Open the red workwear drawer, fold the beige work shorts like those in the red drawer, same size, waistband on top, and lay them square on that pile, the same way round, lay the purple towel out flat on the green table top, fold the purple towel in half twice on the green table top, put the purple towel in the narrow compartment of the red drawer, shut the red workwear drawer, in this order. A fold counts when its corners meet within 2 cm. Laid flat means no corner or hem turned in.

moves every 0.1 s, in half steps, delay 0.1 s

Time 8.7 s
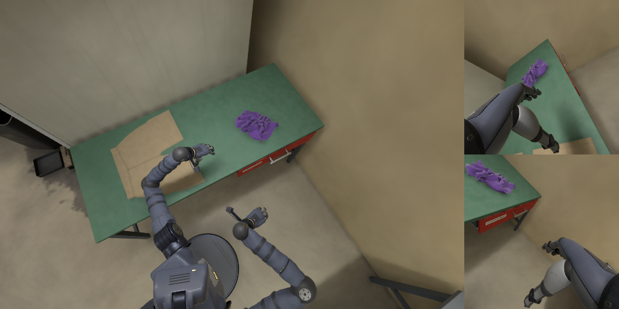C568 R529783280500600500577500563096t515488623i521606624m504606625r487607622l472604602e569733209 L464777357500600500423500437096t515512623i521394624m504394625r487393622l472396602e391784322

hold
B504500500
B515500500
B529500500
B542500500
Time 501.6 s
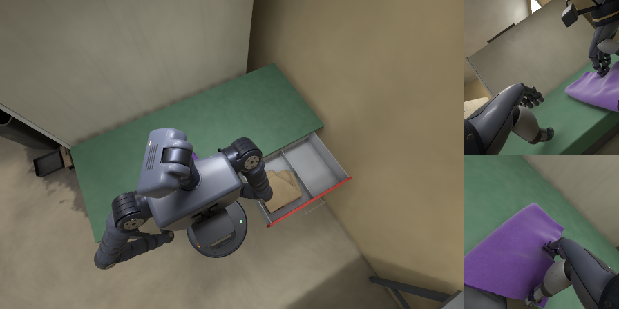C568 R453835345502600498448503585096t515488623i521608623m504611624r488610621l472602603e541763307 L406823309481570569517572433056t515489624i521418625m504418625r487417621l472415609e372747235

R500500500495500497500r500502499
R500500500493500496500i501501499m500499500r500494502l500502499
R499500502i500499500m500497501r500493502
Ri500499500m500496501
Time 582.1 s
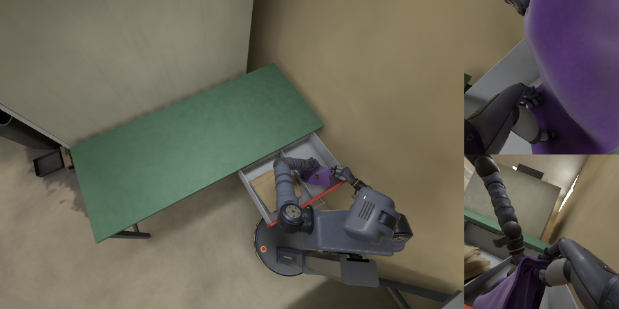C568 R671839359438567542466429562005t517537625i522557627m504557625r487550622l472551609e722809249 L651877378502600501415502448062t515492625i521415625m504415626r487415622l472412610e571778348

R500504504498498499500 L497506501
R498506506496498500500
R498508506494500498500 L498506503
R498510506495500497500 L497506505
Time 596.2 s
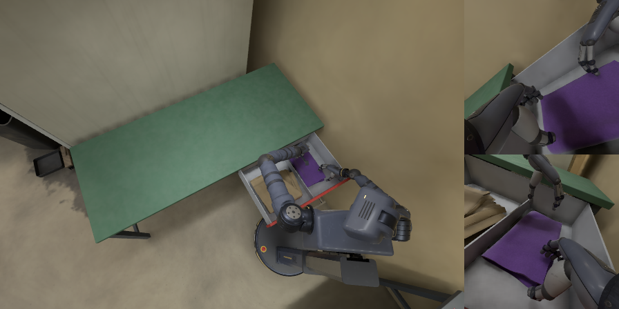C568 R670869364471594482452502588074t515502624i521591625m504592625r487592622l473590609e734798286 L630858399507600505419509442074t515498624i521409626m504409625r487408622l472407608e548770350

R492460512
R493458515502500501500
R492460516e508486513
R491462518503500502500
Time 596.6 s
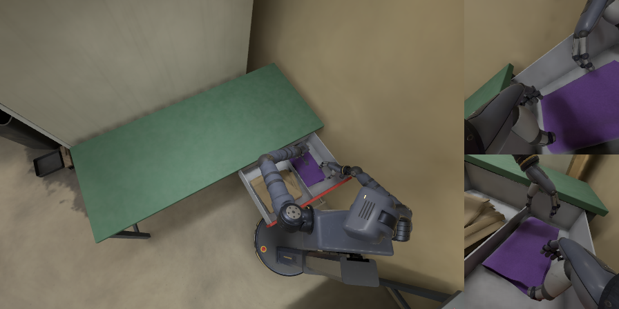C568 R669861366471594483452501588074t515502624i521591625m504592625r487592622l473590609e735796288 L630858399507600505419509442074t515498624i521409626m504409625r487408622l472407608e548770350

R490462520
R490462520503498502500
R490464522
R491472521502500501500
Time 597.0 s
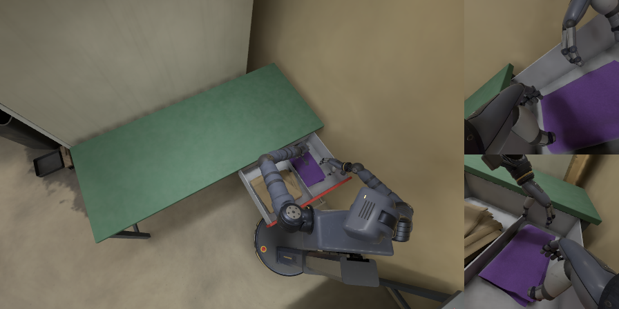C568 R667853371470594485451498587074t515502624i521591625m504592625r487592622l473590609e735794291 L630858399507600505419509442074t515498624i521409626m504409625r487408622l472407608e548770350

R491478518
R495486511502500501500
R497490508
hold
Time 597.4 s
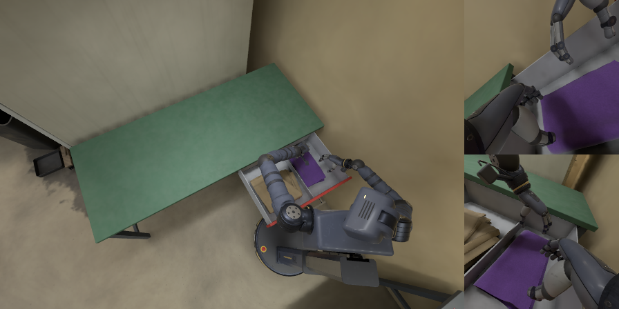C568 R665849374469594486451497587074t515502624i521591625m504592625r487592622l473590609e735794293 L630858399507600505419509442074t515498624i521409626m504409625r487408622l472407608e548770350

hold
hold
R500496496502500501500
R504488491
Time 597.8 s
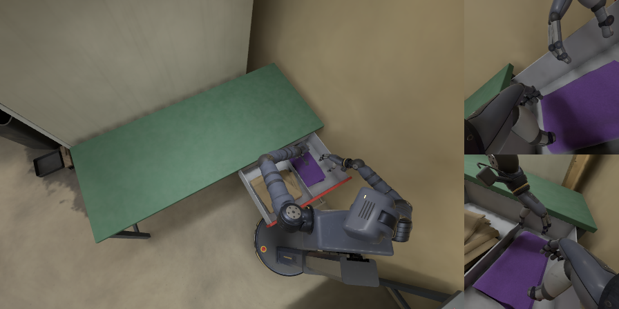C568 R665848374469594487451496587074t515502624i521591625m504592625r487592622l473590609e735794293 L630858399507600505419509442074t515498624i521409626m504409625r487408622l472407608e548770349

R510476485505500503500 L501498498499500502500
R514466475507500504500 L505498496
R518456464510500507500 L510496495498502503500
R524450456513500509500 L513498492497502505500
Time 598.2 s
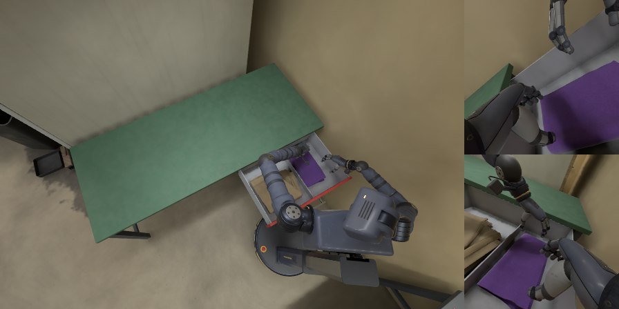C568 R668841369466594492452490587074t515502624i521591625m504592625r487592622l473590609e741790287 L631858398506600504419507442074t515498624i521409626m504409625r487408622l472407608e549769350

R528454446515500510500 L518498490496502507500
R531462441516500508500 L524500485496502507500
R530476439522504500500 L531498482495504508500
R527488436525506495500 L533500478495504508500
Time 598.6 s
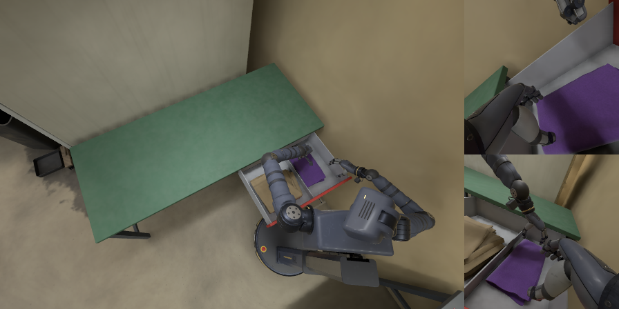C568 R674833358463593505453477585074t515502624i521591625m504592625r487592622l473590609e751779272 L636857395501600501418501443074t515498624i521409626m504409625r487408622l472407608e554768351

R521492438525506495500 L537500476495504508500
R518494443523504494500 L536504473495504508500
R514496445522504493500 L539504473495504508500
R512498448520504494500 L540504471496504507500
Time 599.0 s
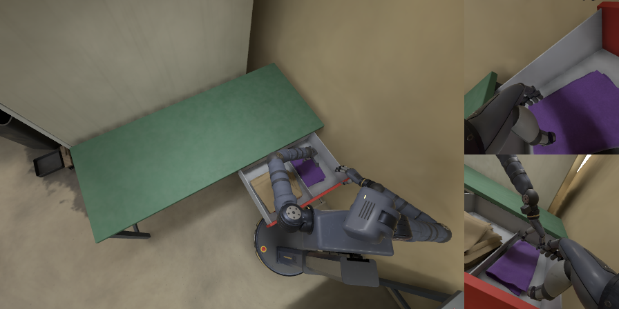C568 R679831346468592523455464582074t515502624i521591625m504592625r487592622l473590609e754772257 L644858390494600497416493446074t515498624i521409626m504409625r487408622l472407608e562768352

R512498448520504494500 L540504471496504507500e539498502
R514500445520506494500 L541506470496506507500e545498501
R514502438523506494500 L548506467495506508500
R512508429524506496500 L554512461495506508500
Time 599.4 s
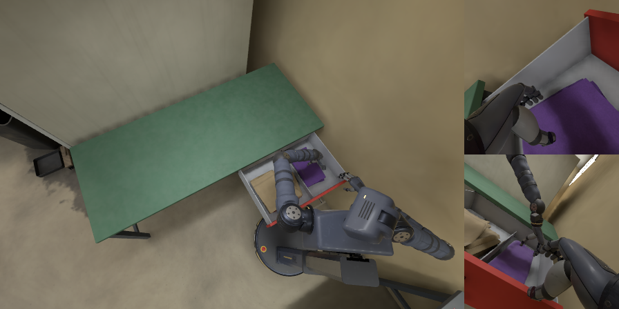C568 R682831335473588539456452576074t515502624i521591625m504592625r487592622l473590609e748773236 L653859383489599493415487450074t515498624i521409626m504409625r487408622l472407608e572768352

R507520426522504502500 L554520461496504509500e556524484
R501532429519500508500 L550526463496504509500e552542474
R495542435518500509500 L547534468495504508500e551554466
R492544442513500509500 L539536473496504507500e547552464
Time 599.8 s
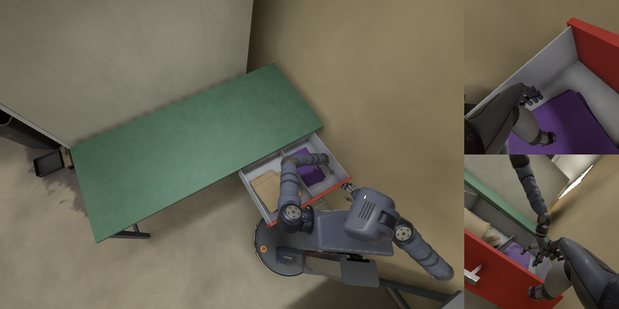C568 R682836320470580553460439569074t515502624i521591625m504592625r487592622l473590609e738773218 L664865375482598490414479453074t515498624i521409626m504409625r487408622l472407608e584776347

R490538453510500507500e467512469 L531530477497502505500e539542466
R491530466508500505500e475512479 L523522484500502504500e530530472
R493520478e485510490 L514516490e519522481
R495512490502500501500e495504497 L508508495499500502500e509512489
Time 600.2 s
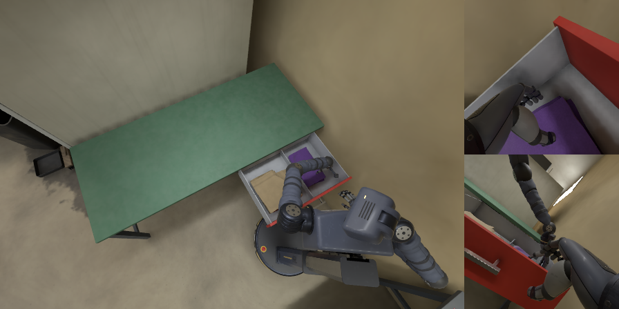C568 R680842312467575558462433564074t515502624i521591625m504592625r487592622l473590609e732775213 L669870371478597489414475455074t515498624i521409626m504409625r487408622l472407608e590783341

Re498502499 Le503506495
hold
hold
hold
hold
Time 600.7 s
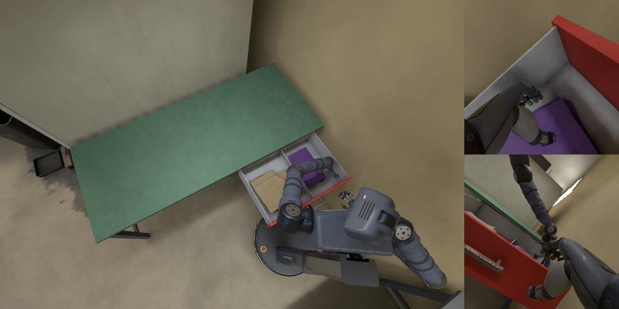C568 R680843312467575558463433564074t515502624i521591625m504592625r487592622l473590609e732775213 L669870371478597488414475455074t515498624i521409626m504409625r487408622l472407608e591784340

L500502500
L500504500e498510492
L500506500e500514488
R501500498 L500506500e500514488
L500508500e502512489
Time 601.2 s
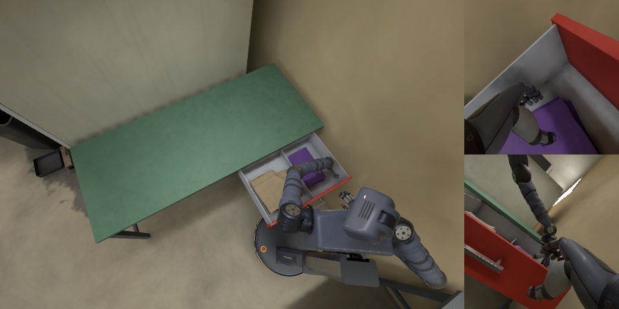C568 R680843312467575558463433564074t515502624i521591625m504592625r487592622l473590609e732775213 L669871371478597488414475455074t515498624i521409626m504409625r487408622l472407608e591787338

L498510499e501512491
L498510499e501510491
L500510500
L500510500
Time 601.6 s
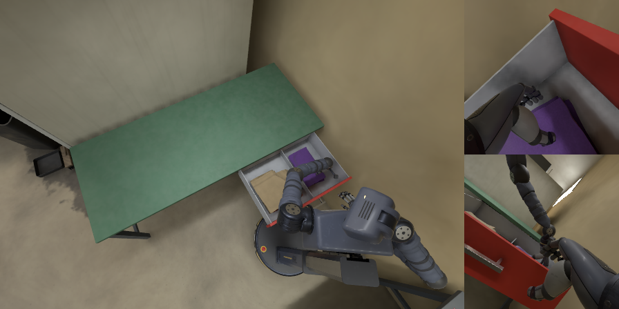C568 R680843312467575558463433564074t515502624i521591625m504592625r487592622l473590609e732775213 L669874371478597488414475455074t515498624i521409626m504409625r487408622l472407608e592789336

L500510500
L498510499
L498508499
L498508499
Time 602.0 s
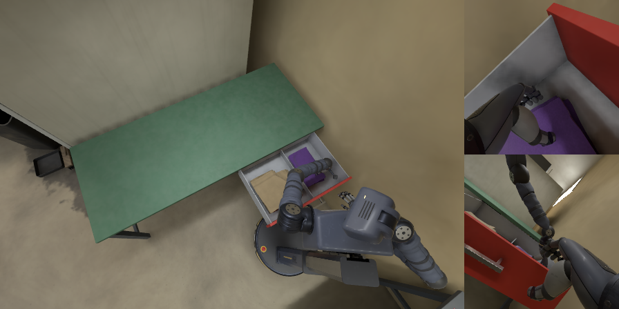C568 R680843312467575558463433564074t515502624i521591625m504592625r487592622l473590609e732775213 L669876371478597488414475455074t515498624i521409626m504409625r487408622l472407608e593789335

L498506499
L495504497
L493502496
L492502495
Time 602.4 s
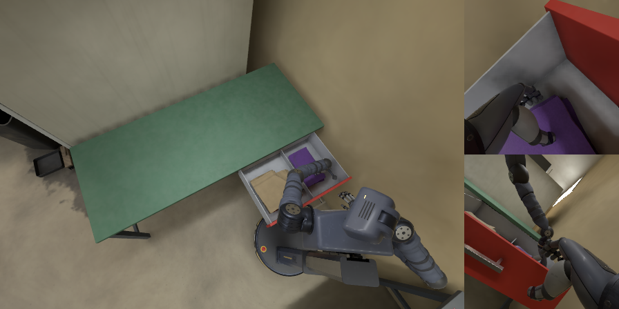C568 R680843312467575558463433564074t515502624i521591625m504592625r487592622l473590609e732775213 L668877370478597488414475455074t515498624i521409626m504409625r487408622l472407608e592790335

L491500496
L491500496
L492500495
L492500495
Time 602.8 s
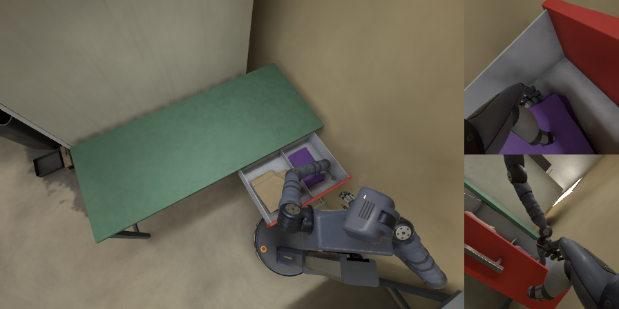C568 R680843312467575558463433564074t515502624i521591625m504592625r487592622l473590609e732775213 L666877369478597488414475455074t515498624i521409626m504409625r487408622l472407608e589791336

L493500496
L495498497
L495500497
hold
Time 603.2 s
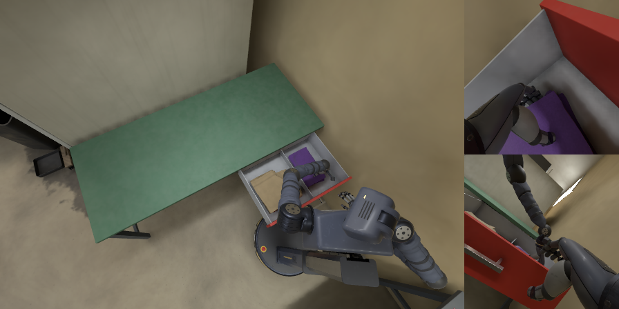C568 R680843312467575558463433564074t515502624i521591625m504592625r487592622l473590609e732775213 L665877368478597488414475455074t515498624i521409626m504409625r487408622l472407608e587791336

hold
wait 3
L503498502
L505498503
L507500504
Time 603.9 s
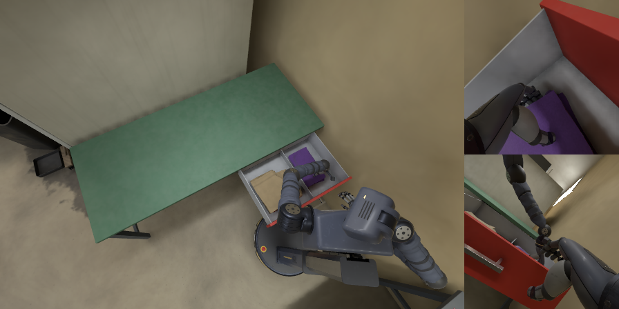C568 R680843312467575558463433564074t515502624i521591625m504592625r487592622l473590609e732775213 L665877368478597488414475455074t515498624i521409626m504409625r487408622l472407608e588791336

L509500504
L511498502
L509498504
L509500504
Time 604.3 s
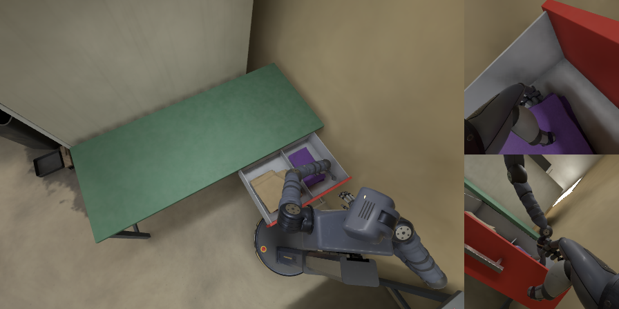C568 R680843312467575558463433564074t515502624i521591625m504592625r487592622l473590609e732775213 L667876369478597488414475455074t515498624i521409626m504409625r487408622l472407608e591790335

L509500497
L508502491
L505502489
L504500491
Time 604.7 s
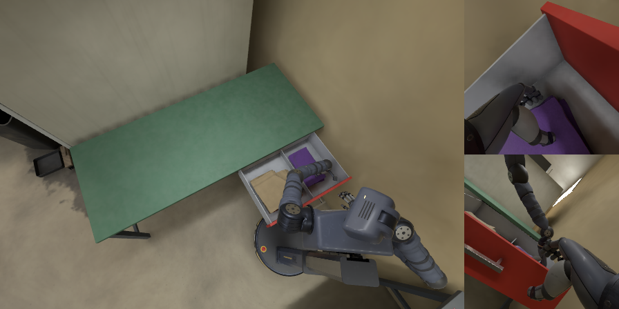C568 R680843312467575558463433564074t515502624i521591625m504592625r487592622l473590609e732775213 L669877368478597488414475455074t515498624i521409626m504409625r487408622l472407608e592791335

L504500491
L504502491
L504502491
L503500492
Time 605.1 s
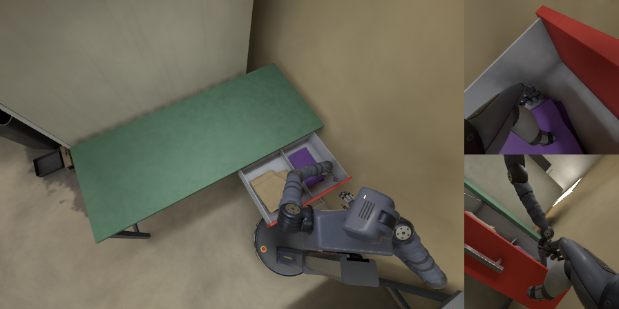C568 R680843312467575558463433564074t515502624i521591625m504592625r487592622l473590609e732775213 L670877366478597488414475455074t515498624i521409626m504409625r487408622l472407608e592791334

L503500495
hold
L501500498
hold
hold
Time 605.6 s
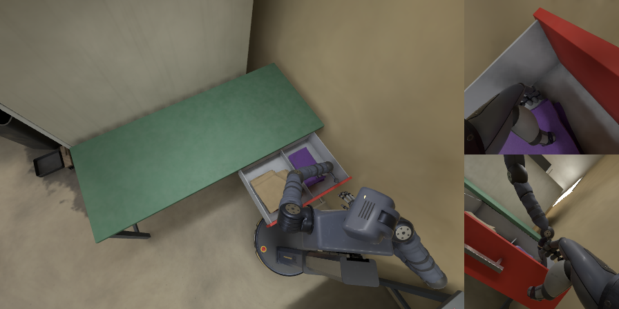C568 R680843312467575558463433564074t515502624i521591625m504592625r487592622l473590609e732775213 L670877365478597488414475455074t515498624i521409626m504409625r487408622l472407608e592791334

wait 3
L499500497
L500500496
L502500494
L502500494
L502500494
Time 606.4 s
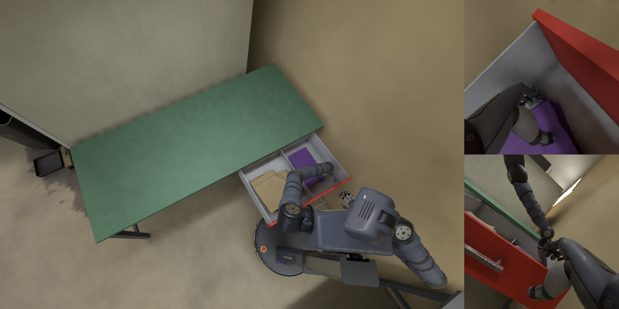C568 R680843312467575558463433564074t515502624i521591625m504592625r487592622l473590609e732775213 L671877364478597488414475455074t515498624i521409626m504409625r487408622l472407608e592791334

L500502493
L498500492
L495500492e490512493
L493500496e488512492
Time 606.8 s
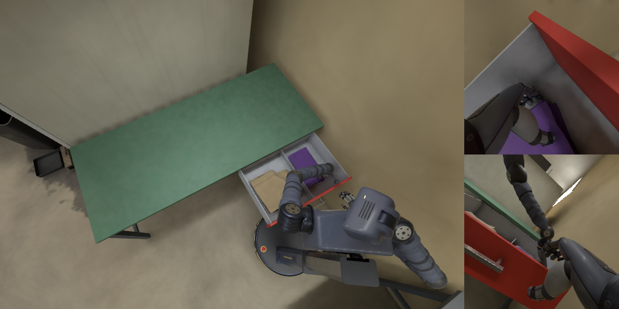C568 R680843312467575558463433564074t515502624i521591625m504592625r487592622l473590609e732775213 L671877363478597488414475455074t515498624i521409626m504409625r487408622l472407608e591793333

L493500496
L495498497
L495498497
L495496497
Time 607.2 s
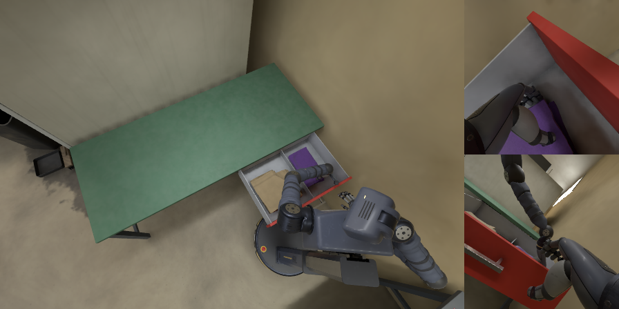C568 R680843312467575558463433564074t515502624i521591625m504592625r487592622l473590609e732775213 L669877362478597488414475455074t515498624i521409626m504409625r487408622l472407608e589794333

L495494497
L495492497
L497492498
L497494498
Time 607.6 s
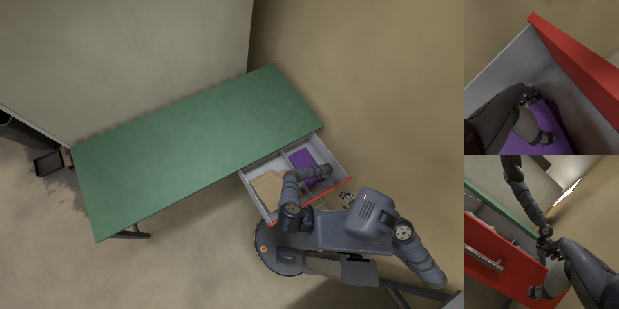C568 R680843312467575558463433564074t515502624i521591625m504592625r487592622l473590609e732775213 L668876361478597488414475455074t515498624i521409626m504409625r487408622l472407608e587793334

L496494500
L497494498
L497492498
L495494497
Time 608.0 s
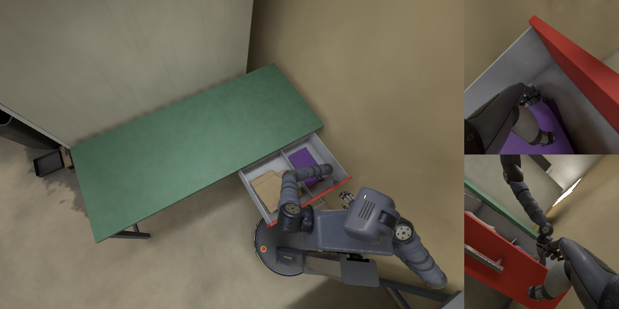C568 R680843312467575558463433564074t515502624i521591625m504592625r487592622l473590609e732775213 L668874361478597488414475455074t515498624i521409626m504409625r487408622l472407608e585793335

L495494497
L497494498
L497494498
hold
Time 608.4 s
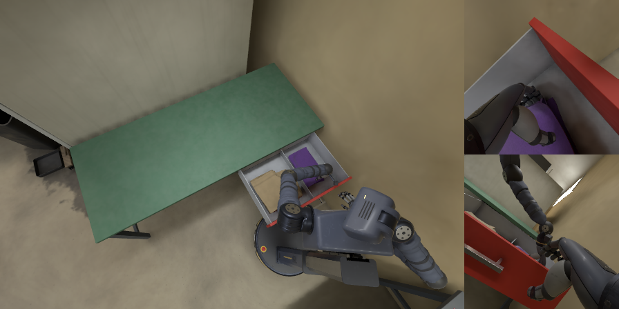C568 R680843312467575558463433564074t515502624i521591625m504592625r487592622l473590609e732775213 L667873360478597488414475455074t515498624i521409626m504409625r487408622l472407608e584793335

hold
hold
L500498500
hold
hold
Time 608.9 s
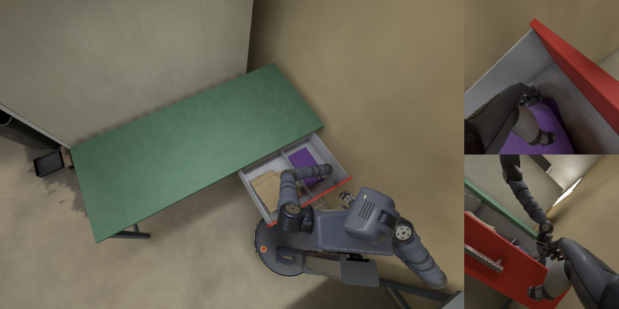C568 R680843312467575558463433564074t515502624i521591625m504592625r487592622l473590609e732775213 L667873360478597488414475455074t515498624i521409626m504409625r487408622l472407608e583793335

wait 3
L502502501
L503502502
L503502502
L504504505
L504506505
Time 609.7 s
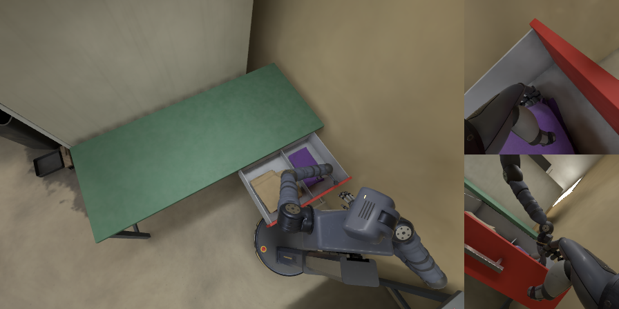C568 R680843312467575558463433564074t515502624i521591625m504592625r487592622l473590609e732775213 L667873361478597488414475455074t515498624i521409626m504409625r487408622l472407608e585793335

L505506503
L503508502
L503508502
L501508503
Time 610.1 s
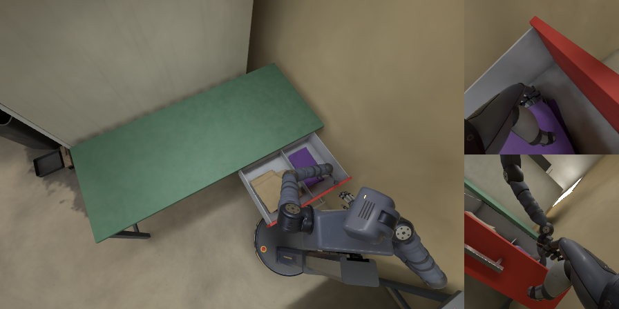C568 R680843312467575558463433564074t515502624i521591625m504592625r487592622l473590609e732775213 L668875361478597488414475455074t515498624i521409626m504409625r487408622l472407608e587793334

L501508503
L499510502
L498508499
L497506498
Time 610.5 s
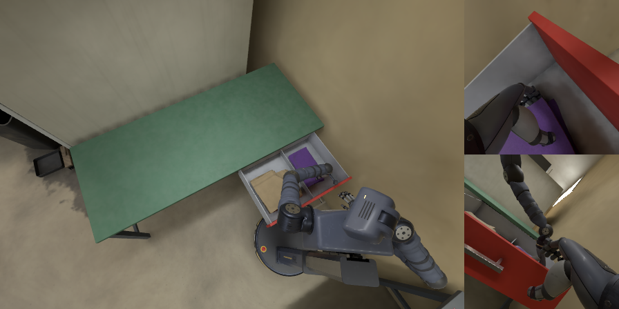C568 R680843312467575558463433564074t515502624i521591625m504592625r487592622l473590609e732775213 L668877362478597488414475455074t515498624i521409626m504409625r487408622l472407608e588794333

L493504496
L492500495
L492498495
L492496497
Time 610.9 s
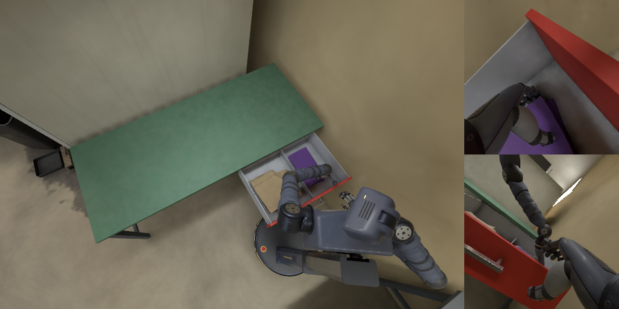C568 R680843312467575558463433564074t515502624i521591625m504592625r487592622l473590609e732775213 L667877361478597488414475455074t515498624i521409626m504409625r487408622l472407608e586794334

L495494497
L495492497
L495492497
L494492498
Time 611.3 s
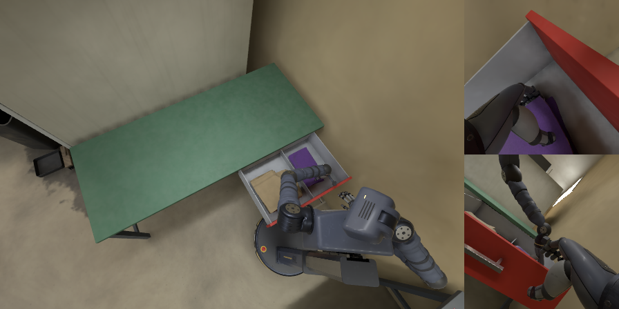C568 R680843312467575558463433564074t515502624i521591625m504592625r487592622l473590609e732775213 L666876360478597488414475455074t515498624i521409626m504409625r487408622l472407608e583794334

L495492497
L497492498
L497494498
L495494497
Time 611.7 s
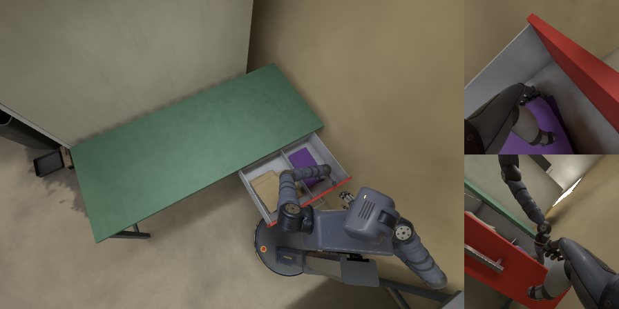C568 R680843312467575558463433564074t515502624i521591625m504592625r487592622l473590609e732775213 L665874360478597488414475455074t515498624i521409626m504409625r487408622l472407608e582794335

L495494497
hold
L498498499
hold
